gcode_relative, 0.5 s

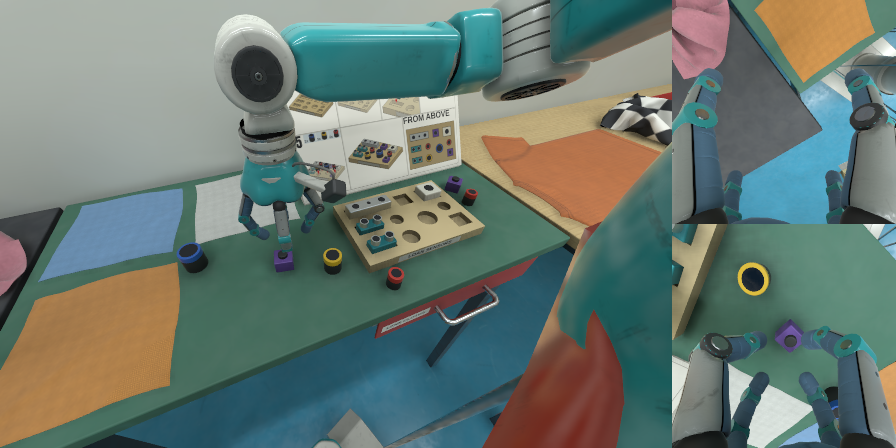R 389 -180 863, 1 0 -100, 50 87 1, 46, tips 0 -29 123, 30 0 123, 0 30 123, -30 0 123. L 459 234 1050, 0 -1 -100, -21 -98 1, 126, tips 0 73 123, 73 0 123, 0 -73 123, -73 0 123. Base. Head -42 44. Camera 137 -55 1136, 53 -48 -70, -67 -74 0

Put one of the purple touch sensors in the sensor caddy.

T1 G91 G1 X4.4 Y6.0 Z-17.2 A0.1 B0.1 C-0.8 S45.9
